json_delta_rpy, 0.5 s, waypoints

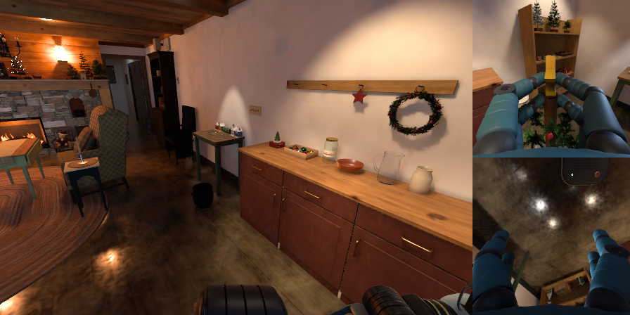R 376 -326 356, 0 0 -100, 0 100 0, 112, tips 19 -66 131, 19 66 131, -19 66 131, -19 -66 131. L 551 277 357, 98 -18 0, -18 -98 0, 6, tips 18 10 130, 19 -12 130, -19 -16 131, -19 15 131. Base. Head 86 20. Camera 59 94 728, 7 94 -34, 100 -7 0

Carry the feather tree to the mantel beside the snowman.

{"right": {"position": {"x": -0.1, "y": -0.8, "z": -0.2}, "rotation": {"roll": 0.1, "pitch": 0.0, "yaw": 0.0}}, "left": {"position": {"x": 0.0, "y": -0.8, "z": 0.9}, "rotation": {"roll": 0.0, "pitch": -0.1, "yaw": 0.0}, "grip": 0.00, "thumb": {"thumb_x": 0.0, "thumb_y": -15.1, "thumb_z": -7.0}, "index": {"index_x": 1.0, "index_y": 25.9, "index_z": -15.0}, "middle": {"middle_x": 0.0, "middle_y": 26.1, "middle_z": -12.6}, "ring": {"ring_x": 1.0, "ring_y": -23.9, "ring_z": -11.3}}, "base": {"forward": -149.4, "left": 20.3, "turn_left": 8.8}, "head": {"pan": -0.1, "tilt": 0.1}}
